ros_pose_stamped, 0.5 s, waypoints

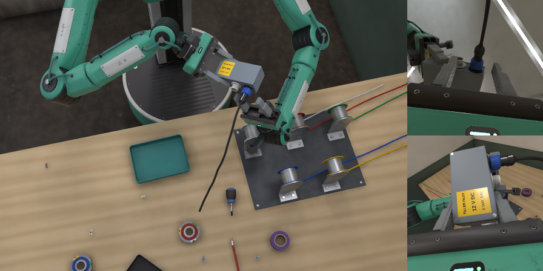R 550 51 419, 58 73 -35, 77 -63 -5, 60. L 637 79 410, -24 -45 86, 58 65 50, 60. Base. Camera 1112 -187 1519, -34 10 -93, 25 97 2
right_pose: {position: {x: 0.5504, y: 0.0510, z: 0.4189}, orientation: {x: -0.750, y: -0.339, z: -0.504, w: 0.262}}
right_gripper: {position: 0.0598}
left_pose: {position: {x: 0.6374, y: 0.0788, z: 0.4101}, orientation: {x: 0.260, y: -0.038, z: -0.329, w: 0.907}}
left_gripper: {position: 0.0598}
base: {forward: 0.0000, left: 0.0000, turn_left: 0.000}

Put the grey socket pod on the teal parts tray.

right_pose: {position: {x: 0.5541, y: 0.0334, z: 0.4065}, orientation: {x: -0.763, y: -0.324, z: -0.502, w: 0.245}}
right_gripper: {position: 0.0497}
left_pose: {position: {x: 0.5895, y: 0.1484, z: 0.3875}, orientation: {x: 0.511, y: 0.075, z: -0.268, w: 0.813}}
